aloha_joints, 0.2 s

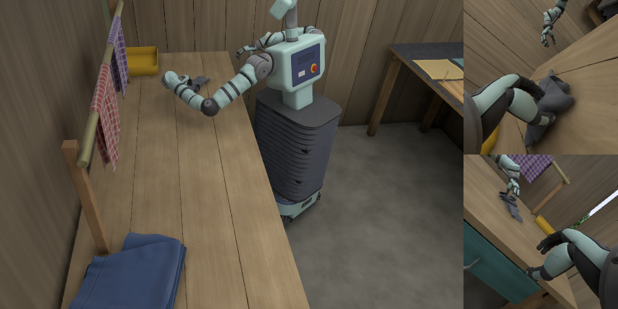R joints 66 63 -59 129 51 -40 49, 473 -33 863, 23 36 -91, 50 76 42, 40, tips 13 13 104, 18 66 105, 4 66 105. L joints 12 61 14 91 144 -93 -43, 463 394 825, 16 -36 -92, -37 84 -40, 37, tips 13 -13 104, 18 -62 105, 3 -65 105. Torso joints 151. Base. Camera -1019 1434 1893, 55 -52 -66, -66 -75 4
[0.217, 1.069, 0.252, 1.583, 2.518, -1.615, -0.744, 0.46, 0.013, -0.013, 0.104, 0.018, -0.062, 0.105, 0.003, -0.065, 0.105, 1.144, 1.097, -1.037, 2.245, 0.887, -0.699, 0.857, 0.50, 0.013, 0.013, 0.104, 0.018, 0.066, 0.105, 0.004, 0.066, 0.105, 0.151, 0.000, 0.000, 0.000]

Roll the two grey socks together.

[0.222, 1.065, 0.247, 1.588, 2.510, -1.609, -0.740, 0.37, 0.013, -0.017, 0.104, 0.018, -0.058, 0.105, 0.003, -0.061, 0.105, 1.145, 1.097, -1.037, 2.245, 0.887, -0.699, 0.857, 0.50, 0.013, 0.012, 0.105, 0.018, 0.066, 0.105, 0.004, 0.066, 0.106, 0.151, 0.000, 0.000, 0.000]
